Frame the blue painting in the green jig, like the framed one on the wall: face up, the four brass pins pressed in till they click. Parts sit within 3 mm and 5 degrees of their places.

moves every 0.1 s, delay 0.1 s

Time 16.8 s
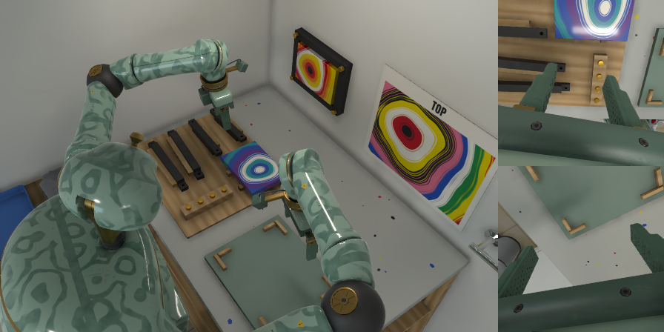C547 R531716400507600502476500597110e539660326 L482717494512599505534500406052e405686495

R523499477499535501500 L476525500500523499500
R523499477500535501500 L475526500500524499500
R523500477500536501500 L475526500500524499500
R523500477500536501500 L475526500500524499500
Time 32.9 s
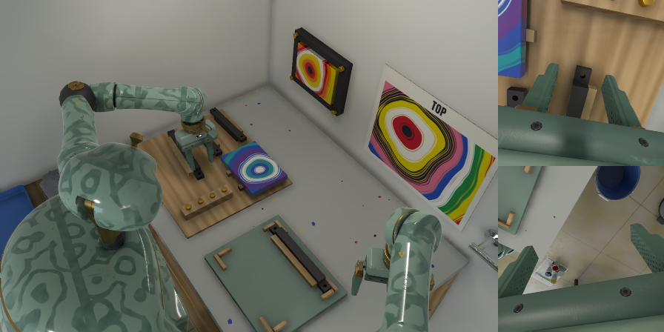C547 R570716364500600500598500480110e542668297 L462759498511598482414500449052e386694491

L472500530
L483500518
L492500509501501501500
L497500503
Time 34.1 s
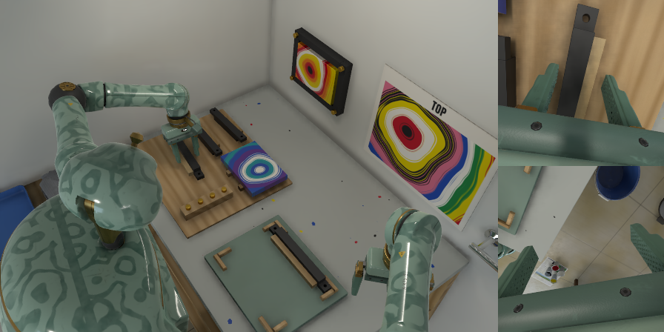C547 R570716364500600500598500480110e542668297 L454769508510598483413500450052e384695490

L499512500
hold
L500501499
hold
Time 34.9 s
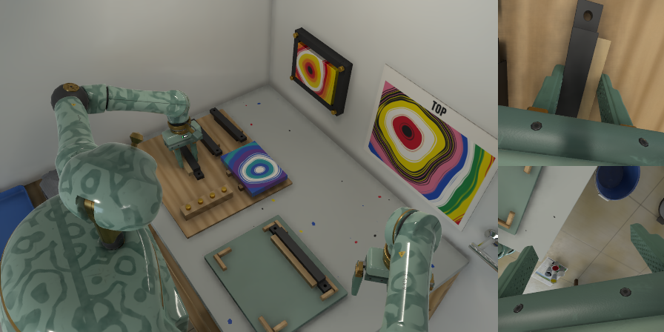C547 R570716364500600500598500480110e542668297 L454773508511598483413501450039e384695490

hold
hold
L499494500
L500486500
L500473499
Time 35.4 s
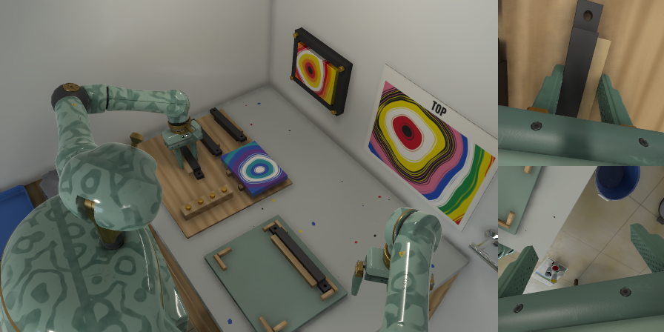C547 R570716364500600500598500480110e542668297 L453771508511598483413501450039e384695490

L501464498500501500500
L502469494500505500500
L506481488500511500500
L512492477500520500500
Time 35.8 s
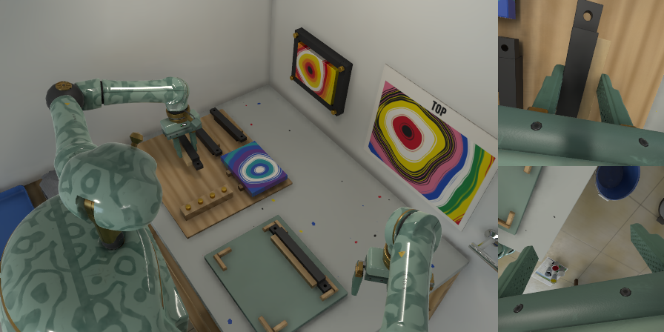C547 R570716364500600500598500480110e542668297 L454759506510598483411501454039e382693490

L516497468500528500500
L518500461499534501500
L520500458499537501500e526505510
L521500458500538500500e530504509
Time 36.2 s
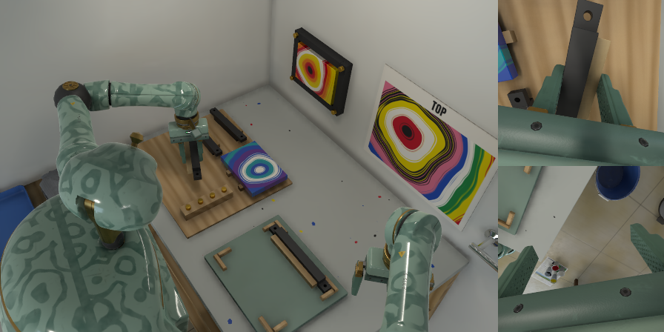C547 R570716364500600500598500480110e542668297 L461758492501598480400500496039e391695493

L521500459500538500500
L521501457499538500500
L521500458499538500500
L521500458500538500500
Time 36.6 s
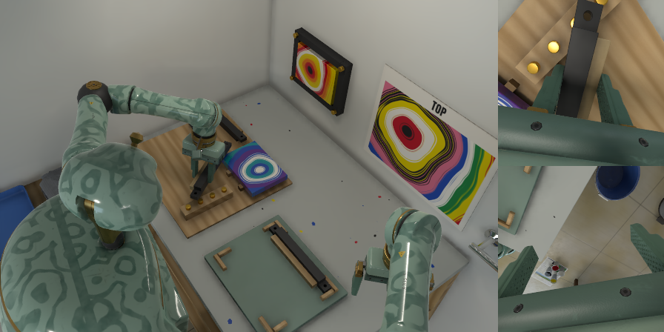C547 R570716364500600500598500480110e542668297 L470758474490598483413500550039e406698496

L522500459500538500500
L522500459500538500500
L522500459500538500500
L522500459499537499500e551504490
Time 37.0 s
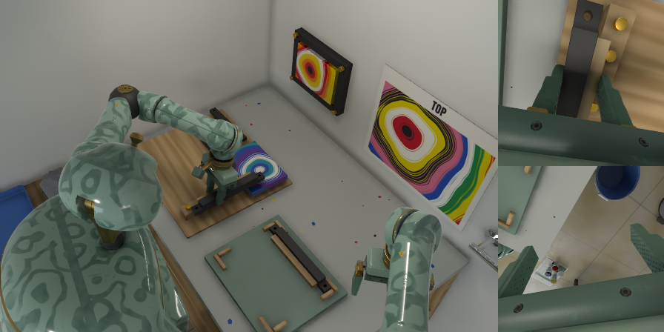C547 R570716364500600500598500480110e542667297 L479759457482598491454500589039e427702494

L522500459499538500500
L522500459500538500500
L523500460500537499500
L523500460500537499500
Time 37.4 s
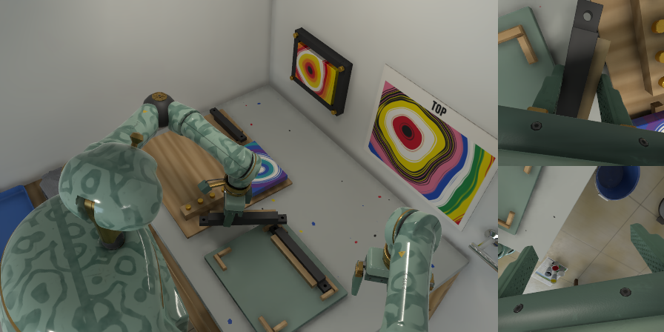C547 R570716364500600500598500480110e542668297 L488759439480598502509500600039e450704487

L523500460500538500500
L523501460500537500500
L523500461499536500500
L519500467499530499500
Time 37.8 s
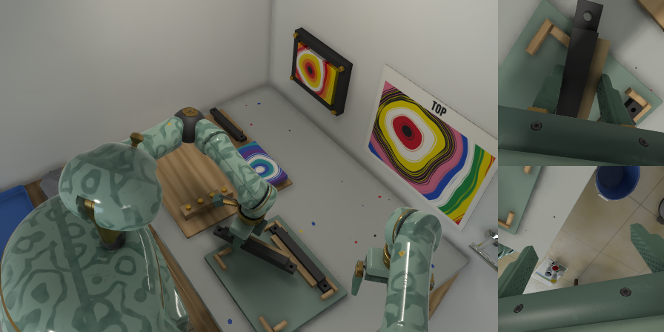C547 R570716364500600500598500480110e542668297 L498760422483598512560500580039e468707473

L514500475499523499500
L509500484500515499500
L505499492500507500500
hold
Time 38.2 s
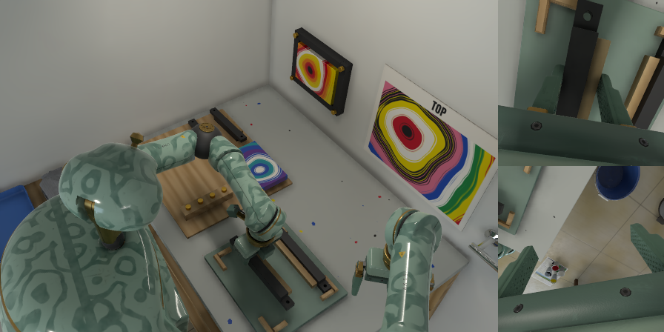C547 R570716364500600500598500480110e542668297 L504760412488598516582500558039e474708466

hold
hold
hold
L496502498
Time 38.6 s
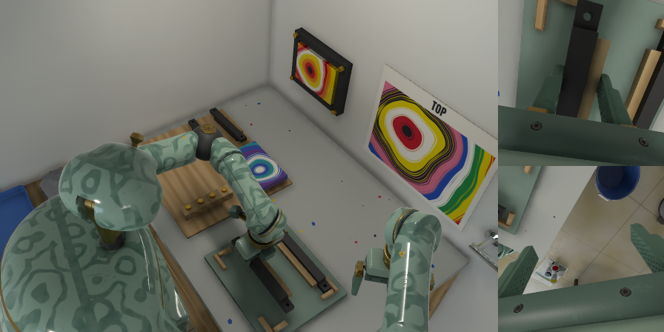C547 R570716364500600500598500480110e542668297 L504760412488598516582500557039e474708466

L492504496500501500500
L485508493501501501500
L481511490502500501500e500509496
L483510491501500501500e500509496
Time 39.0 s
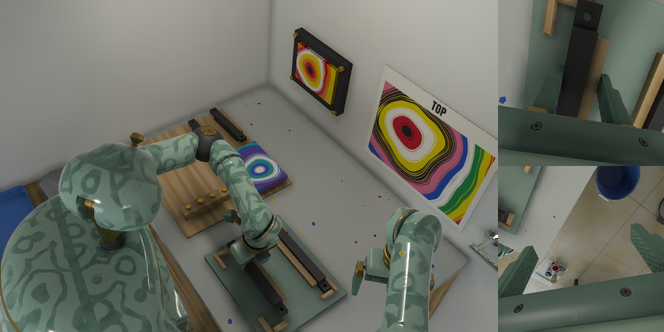C547 R570716364500600500598500480110e542667297 L498764409487598518582500557039e474711465

L489508495
L494509498500500501500
L498512499
L501509497
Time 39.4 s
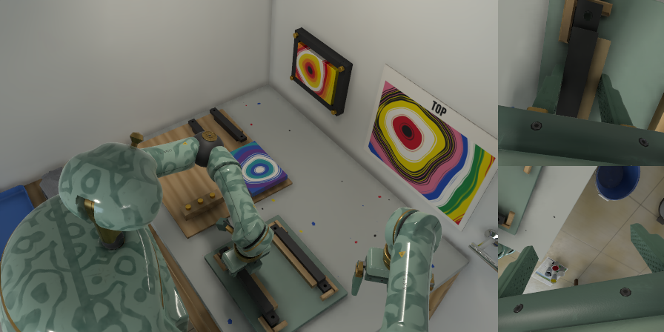C547 R570716364500600500598500480110e542667297 L496768408486597518582501557039e473714464

L502503496500500499500
L501503497499500498500
L499506498497500498500
L498506498
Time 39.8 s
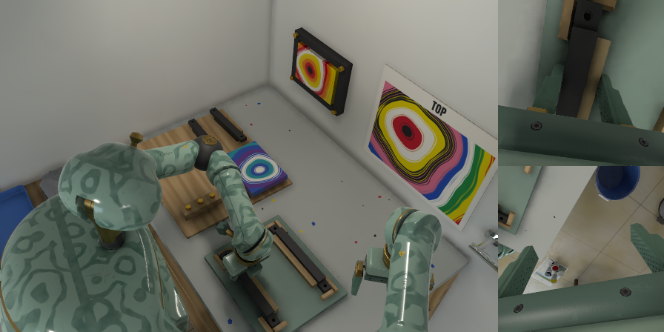C547 R569716364500600500598500480110e542667297 L496770407488598516582500557039e472717464

L498504499499500499500
hold
hold
hold
L499501499500500500513
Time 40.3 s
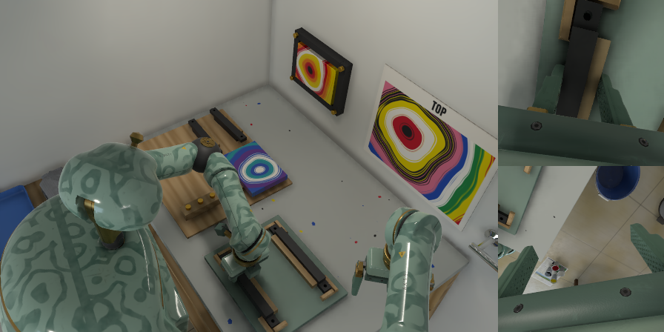C547 R570716364500600500598500480110e542667297 L496771407489598516582500557039e471719464

hold
hold
hold
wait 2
L499492500
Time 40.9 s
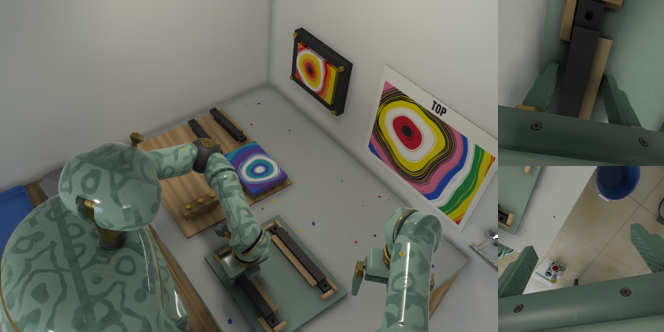C547 R570716364500600500598500480110e542667297 L496771407489598516582500557052e471719464

L499484500
L500473501500499500500
L499466504500497500500
L496473513500491500500
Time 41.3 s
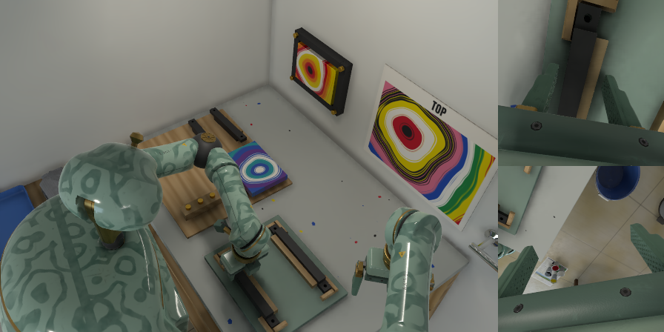C547 R570716364500600500598500480110e542667297 L495763407489598515582500558052e473709466

L493487522500484500500
L490496535500475501500e473495529
L488499545500468501500
L486501550500464500500
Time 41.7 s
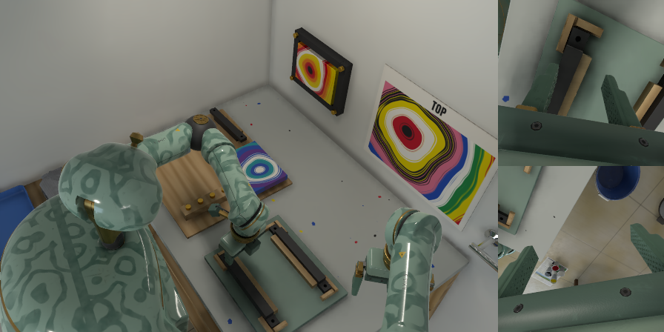C547 R570716364500600500598500480110e542667297 L493758419485598512562500578052e463705477

L486500552500463500500
L486500552500462500500
L486500552501462500500
L486500552501462500500
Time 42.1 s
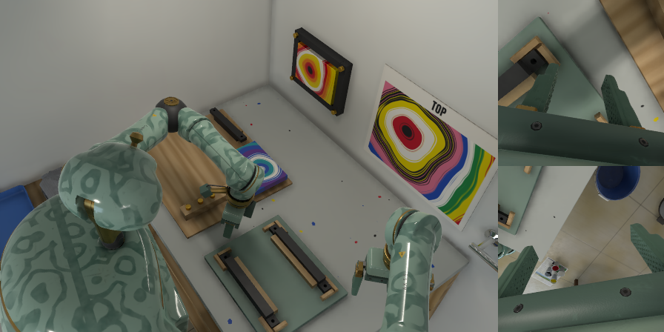C547 R570716364500600500598500480110e542667297 L487758441481598501511501599052e441703490

L487500551500462500500
L487500551500462500500
L488500552501463501500
L488500553501462501500
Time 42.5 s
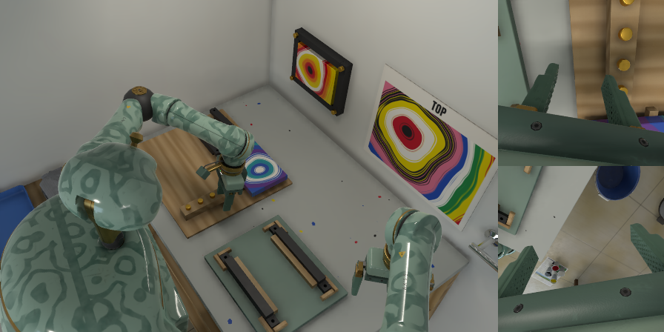C547 R570716364500600500598500480110e542667297 L482758463483598491456501590052e422700495

L488500552501462500500
L488501552500462500500
L488500553500463500500
L488500553501463500500
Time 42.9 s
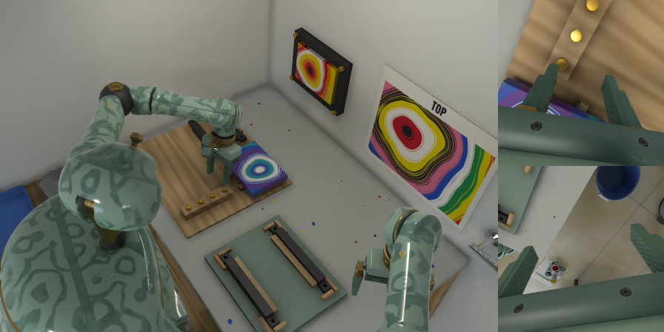C547 R570716364500600500598500480110e542667297 L477759486490598482415501553052e409698496

L489500553501462500500
L489501553501462500500
L489500553501463500500
L489500553501463500500
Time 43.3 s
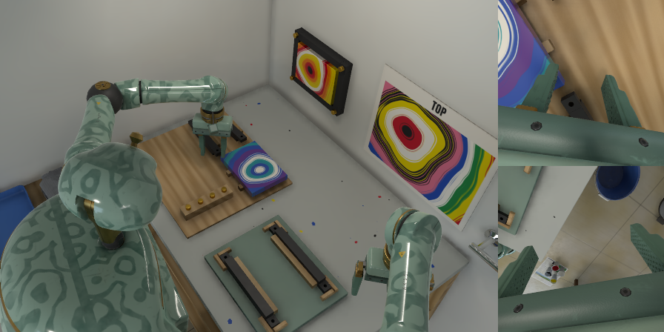C547 R570716364500600500598500480110e542667297 L473759509501598480400500499052e404698495

L490500551501464500500
L492500543501470500500
L494500534501477500500
L497500520501486500500
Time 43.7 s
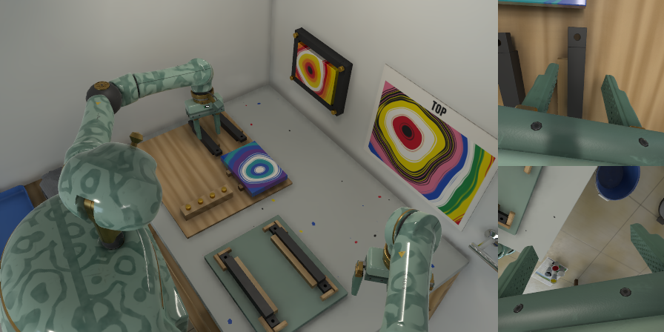C547 R570716364500600500598500480110e542667297 L469759529510598482412500452052e406698496

L499499509501493500500
L500499503
hold
L500500500501500500500
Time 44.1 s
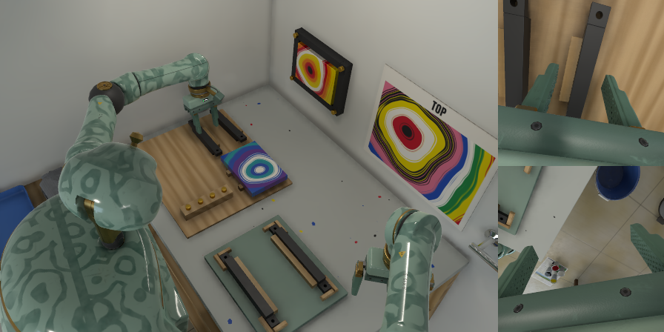C547 R570716364500600500598500480110e542667297 L468759533512598483417500444052e407698496

hold
hold
L500510499
L500520498
